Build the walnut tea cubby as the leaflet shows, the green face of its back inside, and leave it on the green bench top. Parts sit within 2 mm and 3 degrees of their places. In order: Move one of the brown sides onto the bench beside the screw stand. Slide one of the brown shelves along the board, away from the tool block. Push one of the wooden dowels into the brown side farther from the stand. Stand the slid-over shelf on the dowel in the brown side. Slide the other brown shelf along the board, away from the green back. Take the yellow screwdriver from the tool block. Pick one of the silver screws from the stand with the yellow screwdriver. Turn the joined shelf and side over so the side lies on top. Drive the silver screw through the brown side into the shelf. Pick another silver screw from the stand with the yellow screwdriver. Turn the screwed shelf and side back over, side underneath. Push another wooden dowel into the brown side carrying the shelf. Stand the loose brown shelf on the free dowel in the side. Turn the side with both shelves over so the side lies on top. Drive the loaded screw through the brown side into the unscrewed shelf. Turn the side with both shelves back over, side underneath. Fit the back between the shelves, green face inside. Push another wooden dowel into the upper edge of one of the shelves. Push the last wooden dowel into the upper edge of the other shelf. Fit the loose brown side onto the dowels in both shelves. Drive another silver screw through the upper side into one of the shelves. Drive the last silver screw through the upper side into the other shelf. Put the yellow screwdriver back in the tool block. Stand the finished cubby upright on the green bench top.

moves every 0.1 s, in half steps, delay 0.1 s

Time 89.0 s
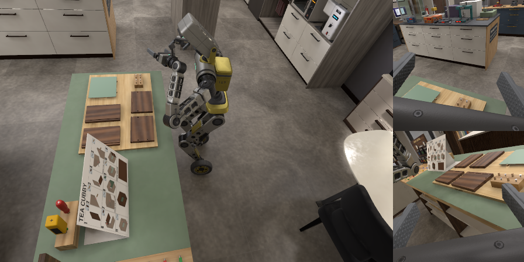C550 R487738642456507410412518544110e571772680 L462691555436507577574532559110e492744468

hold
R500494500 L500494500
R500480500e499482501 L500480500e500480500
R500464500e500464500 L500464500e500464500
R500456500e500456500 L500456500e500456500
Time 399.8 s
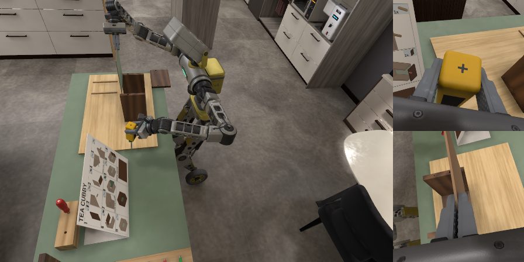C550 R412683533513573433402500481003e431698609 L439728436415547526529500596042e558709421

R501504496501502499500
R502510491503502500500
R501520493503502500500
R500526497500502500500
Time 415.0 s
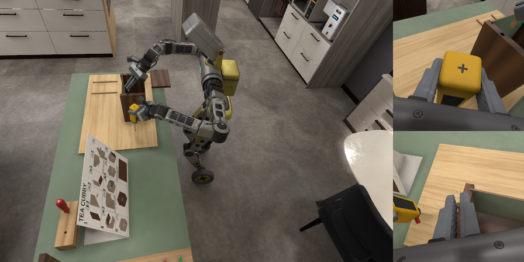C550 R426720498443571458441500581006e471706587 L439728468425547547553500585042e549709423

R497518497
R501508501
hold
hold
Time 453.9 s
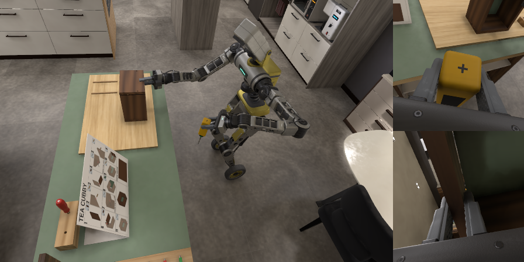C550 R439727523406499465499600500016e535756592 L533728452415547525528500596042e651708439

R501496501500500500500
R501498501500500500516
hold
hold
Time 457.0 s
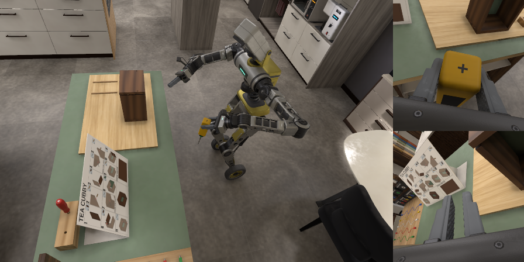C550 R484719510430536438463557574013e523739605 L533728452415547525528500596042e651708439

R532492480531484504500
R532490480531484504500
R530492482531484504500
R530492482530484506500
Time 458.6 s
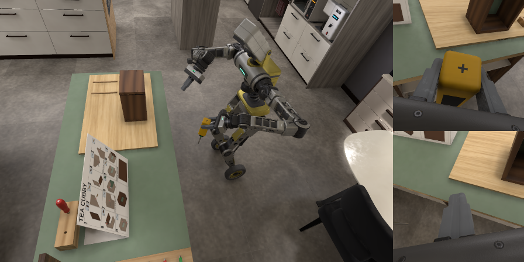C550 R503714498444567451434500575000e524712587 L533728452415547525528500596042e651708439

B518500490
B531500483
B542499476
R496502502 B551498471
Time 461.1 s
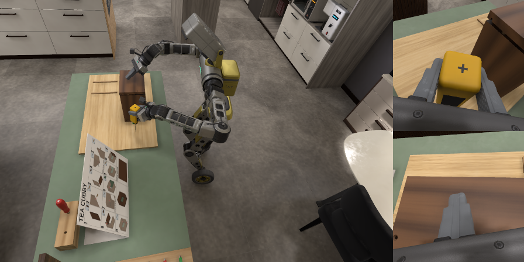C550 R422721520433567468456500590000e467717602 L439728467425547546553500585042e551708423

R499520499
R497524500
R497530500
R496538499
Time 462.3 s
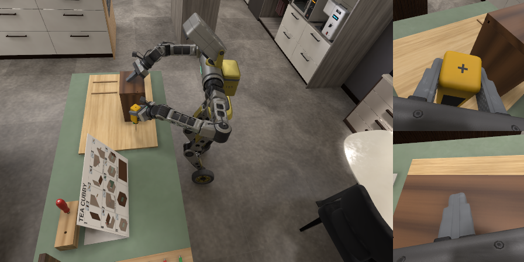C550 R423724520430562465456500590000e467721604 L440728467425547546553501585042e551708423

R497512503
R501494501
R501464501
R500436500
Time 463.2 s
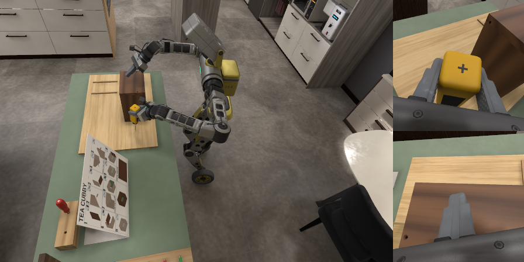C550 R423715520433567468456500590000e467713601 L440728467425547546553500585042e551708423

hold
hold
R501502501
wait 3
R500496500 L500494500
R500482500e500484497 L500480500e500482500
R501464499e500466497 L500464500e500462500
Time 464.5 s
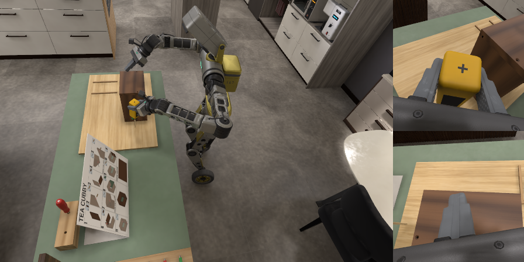C550 R423705520433567468456500590000e467704601 L440717467425547546553500585042e551699423

R500476500e499474501 L500474500e500466500
hold
hold
hold
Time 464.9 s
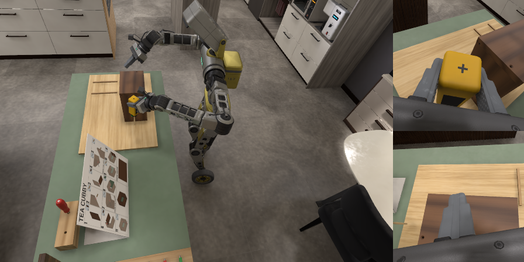C550 R423700520433567468456500590000e467698601 L440713467425547546553500585042e551693423

hold
hold
hold
Le499512499
hold
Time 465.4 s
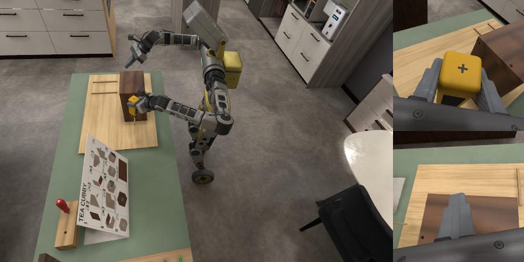C550 R423700520433567468456500590000e467699601 L440713467425547546553500585042e550694423

Le497516497
hold
hold
Le497506497
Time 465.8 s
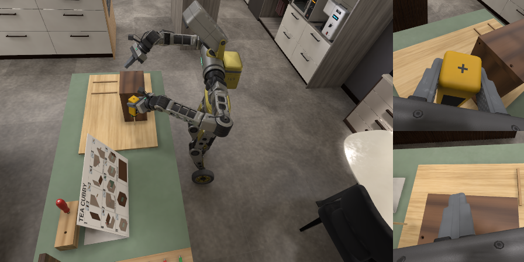C550 R423700520433567468456500590000e467699601 L440713467425547546553500585042e550696423

hold
hold
hold
R512506522499500501500 L499476507499500499500
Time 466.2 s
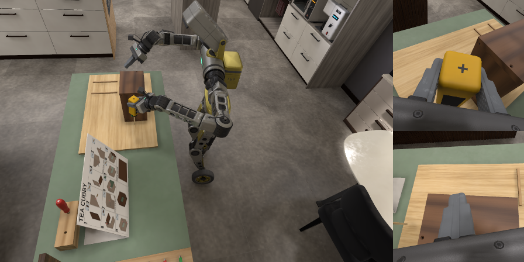C550 R423700520433567468456500590000e467699601 L440713467425547546553500585042e550697423

R523514546497498503500 L496448516
R534520569496496507500 L494420524497498497500e438550503
R543524583495494509500 L490402529497498494500e403554511
R549526588496494507500 L490394529497498494500
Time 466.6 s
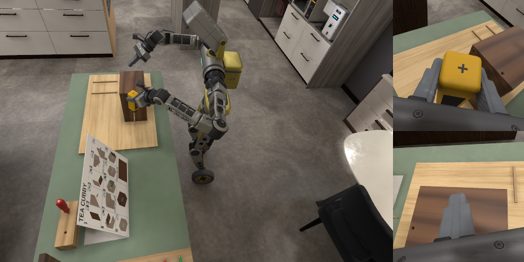C550 R427703529431564465455500589000e467703611 L439704470426549545552501585042e543704423

R548526590496496507510 L490394534497498494500
R547528591497496506507 L492398539497498494500
R540532593499496501503 L491402549496500496500
R524536598503496494500 L489420566497500497500
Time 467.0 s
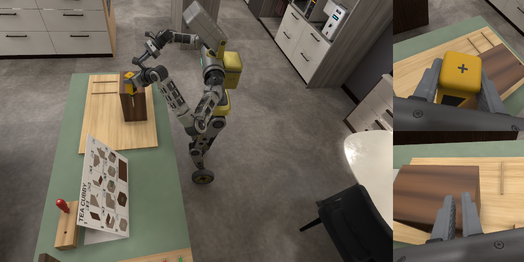C550 R437709548429559461452500588004e472712633 L437681476428554543551500586042e518706429

R507542599508498485505 L490442585
R488546590513502477500 L490468600500500500500
R473546581516504471505 L491486605
R462546571517504467500 L491498608500502500500
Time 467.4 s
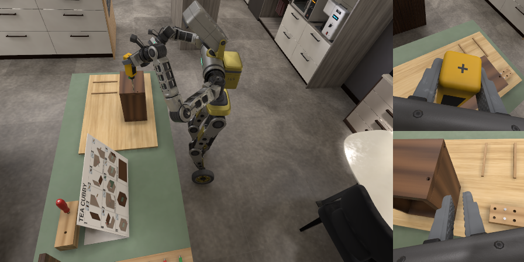C550 R439719571437569464451500587019e484715654 L434668497429556542551500586042e498695442

R459548568517506467505 L492500609
R464552572514508472500 L491500608
R471560579512508481505 L491500608501502501500
R484566583507508493500 L492500609
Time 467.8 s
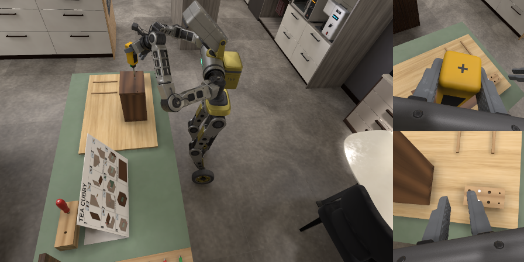C550 R431728584452584474455501589024e486715656 L432669518429556542552500586042e490692451

R495568582500506503500 L492500609500502500500
R509568579494506516500 L492498609
R518566576491508524500 L494498608500502500500
R523566573489506527500 L494500608
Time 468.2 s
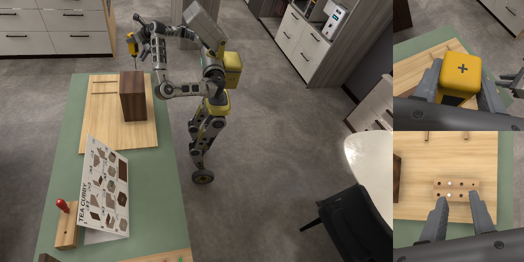C550 R430745604447582477460500592029e507718672 L429669545430556544553500585042e480686471

R522562568489506527500 L492500607
R518552557490504523500 L491500608501502501500
R515538543492502517500 L492502607
R508520521 L490512602500502500500
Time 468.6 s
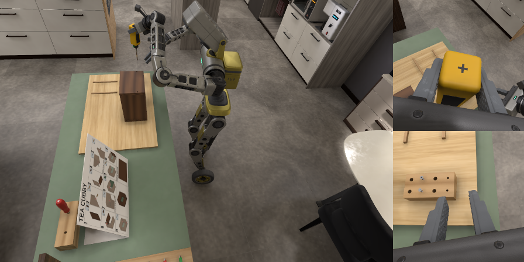C550 R434756617434570474464500593029e524712680 L428669565430556544554500584042e477682485

R503506506 L490528597500504500500
L491556575
L491584551501504501500
L494600527
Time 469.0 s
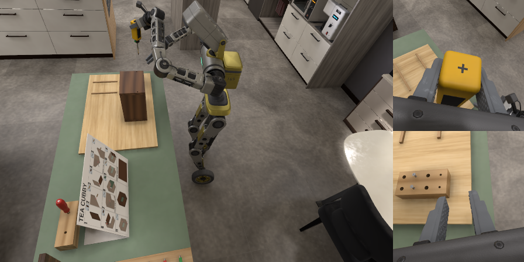C550 R435759620431567473464500593029e527709681 L426676586431556545555500583042e476682500

L496606513500504500500
L496608507500504500500
L496608507500504500500
L497606506499504499500
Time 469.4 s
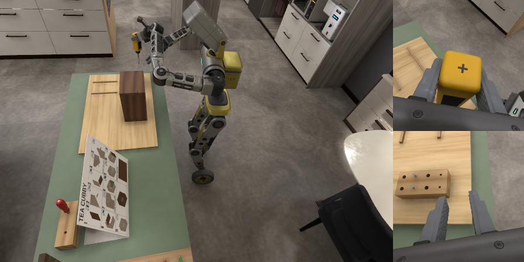C550 R435759620431568473464500593029e527709681 L424699591432556548557500582042e474695499

L497602503
L500586500
L503564500
L503532500
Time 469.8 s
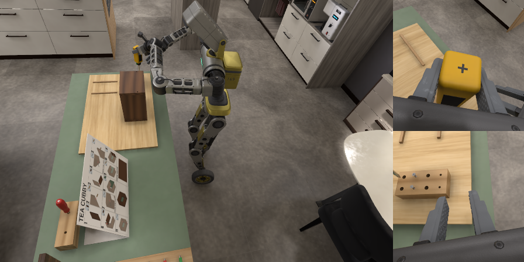C550 R435759620431568473464500593029e527709681 L424723592433556549559501581042e474710496

L500510500
hold
hold
hold
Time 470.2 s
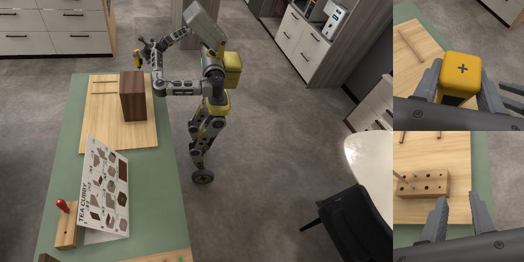C550 R435759620431568473464500593029e527709681 L424726592433556548559501581042e474711496

hold
L501496499
L503496497
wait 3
L500504500
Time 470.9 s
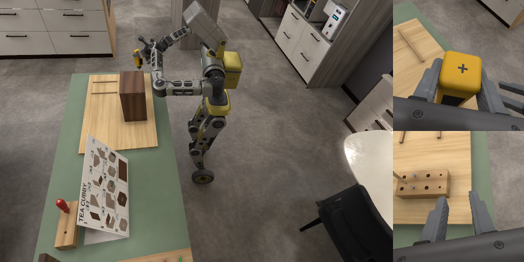C550 R435759620431568473464500593029e527709681 L424725591433556548559501581042e474711496

L500510503
L499512501500502500500
L499510501
L500506500
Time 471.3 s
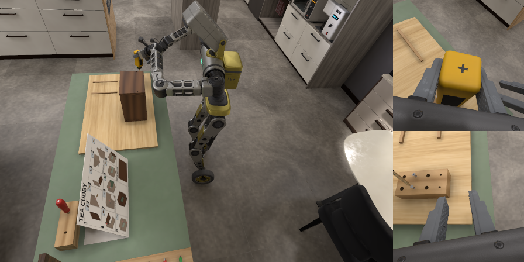C550 R435759620431568473464500593029e527709681 L424728592434556549560501580042e474712496

hold
hold
hold
L500500500
L500504500
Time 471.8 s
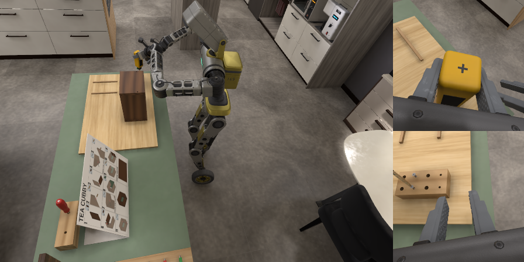C550 R435759620431568473464500593029e527709681 L424728592434557549560501580042e474712496

L501506499
L501506499
L501508499
L500508500
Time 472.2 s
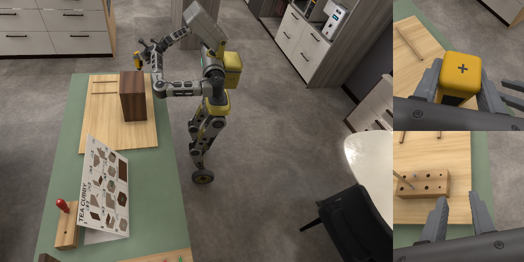C550 R435759620431568473464500593029e527709681 L424730592433556549560501580042e474713496

hold
hold
hold
hold
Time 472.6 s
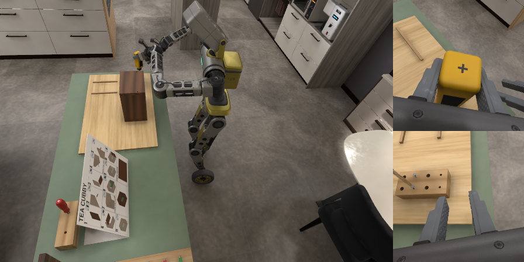C550 R435759620431567473464500593029e527709681 L424730592433556549560501580042e474713495

hold
hold
hold
L500504500
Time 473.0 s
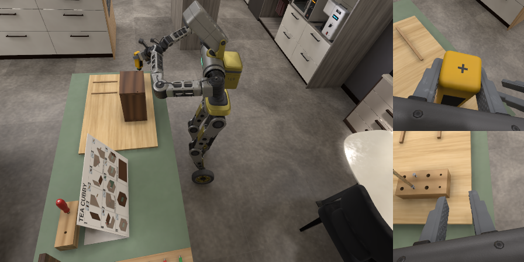C550 R435759620431567473464500593029e527709681 L424730592433556549560501580042e474713495

L500492500
L500478500
L500464500
R500498500 L500462500500500500500
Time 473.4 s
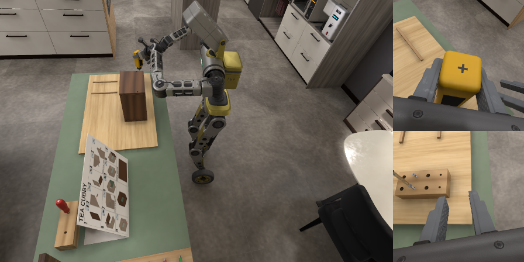C550 R435759620431568473464500593029e527709681 L424726592434557549560501580042e474711496

L500464500
L500466500
L503478500
hold
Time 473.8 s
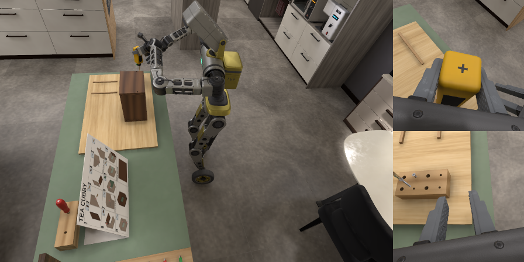C550 R435759620431568473464500593029e527709681 L424720592434557549560500580042e474708497

hold
L500498500
L500494500
L499472501
L496446502500498500500
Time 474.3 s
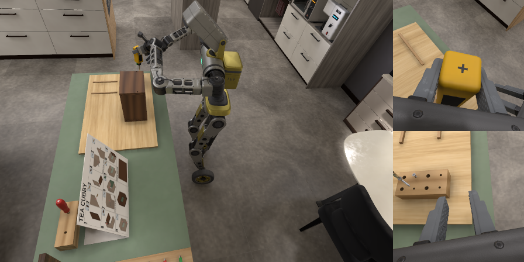C550 R435759620431568473464500593029e527709681 L424719592434557549560500580042e474707497

L494418503
L493400505500498500500
L492390506501496501500
L492390506
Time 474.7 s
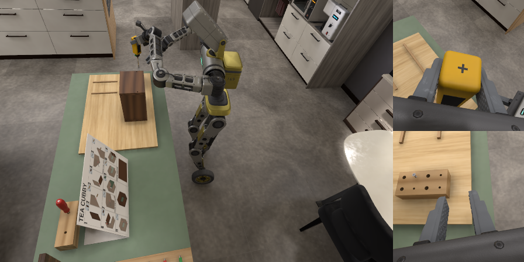C550 R435759620431568473464500593029e527709681 L422701593433557548558500581042e474698500

L493390505
L492390503500496500500
L493390499
L497394489501496501500
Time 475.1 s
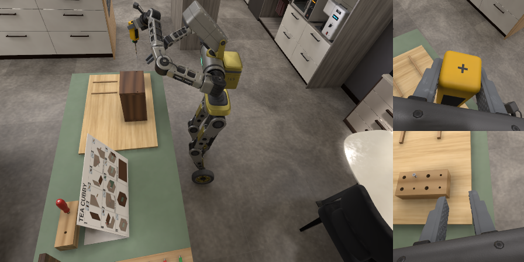C550 R435759620431568473464500593029e527709681 L420677594432557546556500583042e476683507

L502412459501494501500
L509432427500492503500
L514460405500490503500
L517484396500490500500
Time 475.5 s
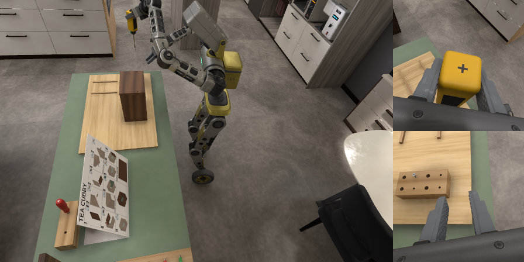C550 R435759620431567473464500593029e527709681 L421660583429556543553501585042e480672506

L518498392501492499500
L519500390501492499500e496524412
L519502390500490500500
L521502391500490500500
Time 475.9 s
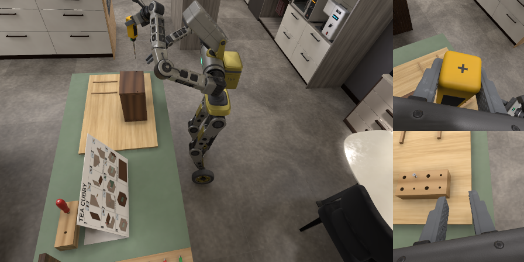C550 R435759620431567473464500593029e527709681 L426659559427556539547500588042e479675488

L521502391499492499500
L519500390499492499500
L519500390500490500500
L521502391500490500500
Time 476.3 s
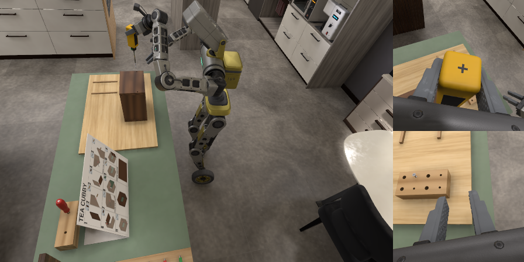C550 R435759620431568473464500593029e527709681 L430659536425556533541500591042e482678470

L521500391500492500500
L519502393500492500500
L518510397500490500500
L517524410500492500500
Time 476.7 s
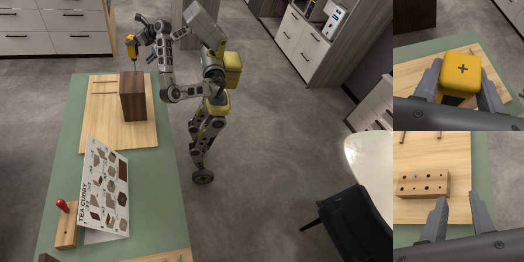C550 R435759620431568473464500593029e527709681 L435659512422556528535500594042e490683454

L510540444
L505548480499498499500
L500532500
L500510503
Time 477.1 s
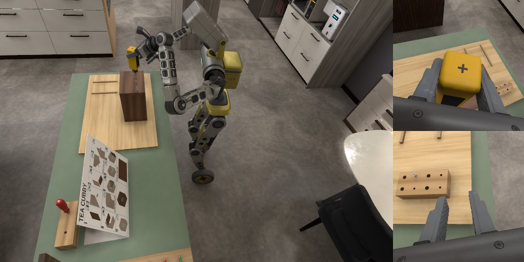C550 R435759620431568473464500593029e527709681 L437668502422557526532501595042e497690444

hold
hold
L500502500
L500506500
L500510500
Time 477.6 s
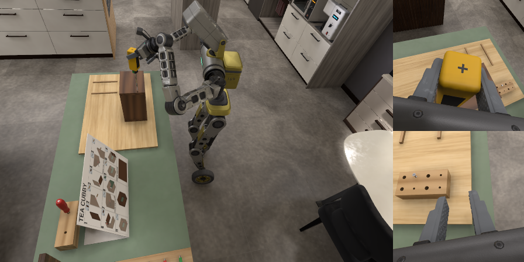C550 R435759620431568473464500593029e527709681 L436669502422557526532501595042e497691444

L501508501
L501504501
hold
hold
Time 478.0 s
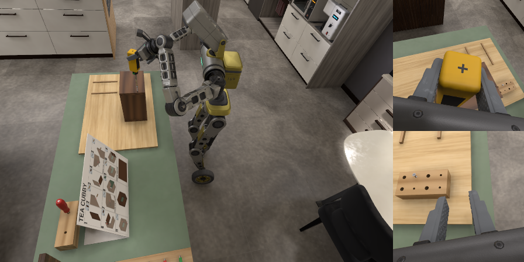C550 R435759620431568473464500593029e527709681 L436671502422557526532501595042e497692443

hold
L500500500
L500504500
L501506499
L503508500
L501506501
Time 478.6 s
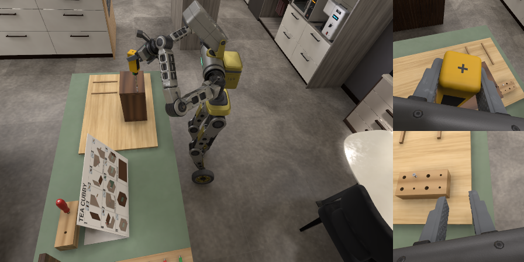C550 R435759620431568473464500593029e527709681 L436672502422557526532501595042e498693443

L500504500
hold
hold
hold
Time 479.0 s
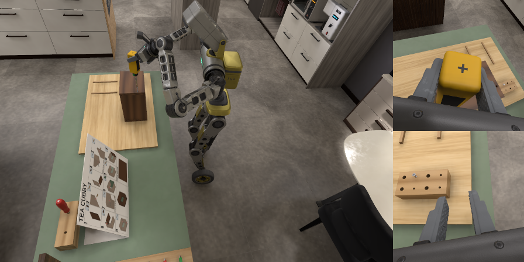C550 R435759620431568473464500593029e527709681 L436673502422557526532501595042e498694442

L501504501
L501510501
L501512501
L501510501
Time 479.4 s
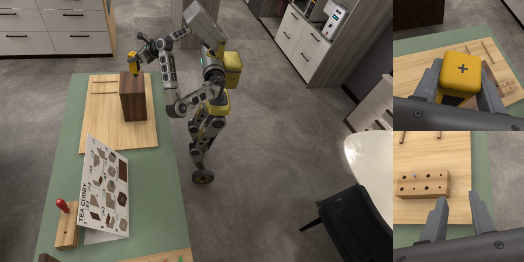C550 R435759620431568473464500593029e527709681 L436674502422557526532501595042e498695442

L500508500
L500508500
hold
hold
